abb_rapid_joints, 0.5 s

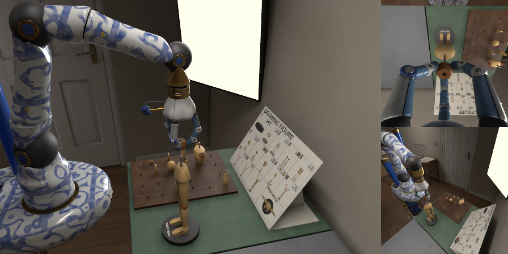R joints 27 9 24 105 -4 67 -62, 454 -41 360, 0 0 -100, 49 87 0, 27, tips 0 -21 146, 19 11 146, -19 10 146. Torso joints 588. Base. Camera 334 -773 828, 18 85 -49, 98 -21 -2
MoveAbsJ [27.2,9.1,23.8,104.9,-4.1,66.9,-62.4], vmax, fine, tool0;
g_MoveTo 26.8;
Set_thumb [0.0,-21.1,145.7];
Set_index [18.6,10.6,145.6];
Set_middle [-19.1,10.4,145.8];
Set_torso [588.0];
Set_base [0.0,0.0,0.0];

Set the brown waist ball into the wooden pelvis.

MoveAbsJ [27.1,9.4,23.8,105.6,-4.3,65.9,-62.2], vmax, fine, tool0;
g_MoveTo 11.9;
Set_thumb [0.0,-11.4,141.5];
Set_index [8.0,3.0,140.2];
Set_middle [-7.9,3.0,140.6];
Set_base [0.0,-0.2,0.0];
